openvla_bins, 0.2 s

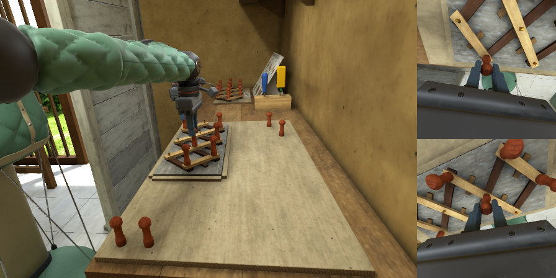R -51 -26 828, 7 92 37, -23 38 -89, 23. L -99 -94 1012, 7 93 37, -23 38 -90, 23. Camera 387, -7 -92 -37

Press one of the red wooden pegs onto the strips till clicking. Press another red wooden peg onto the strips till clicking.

128 132 130 128 128 128 0 128 132 130 128 128 128 0
